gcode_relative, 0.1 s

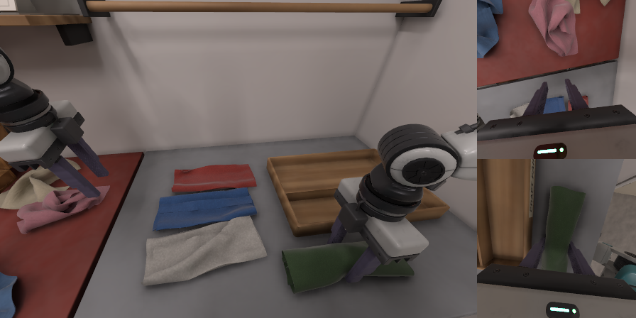R 344 -214 19, 0 0 -100, -99 -13 0, 58. L 465 319 117, 18 -4 -98, 98 13 17, 46. Base. Camera 157 0 412, 80 0 -60, 0 -100 0

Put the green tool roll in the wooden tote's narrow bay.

T1 G91 G1 X0.0 Y0.0 Z3.4 A0.0 B0.0 C0.0 S56.2
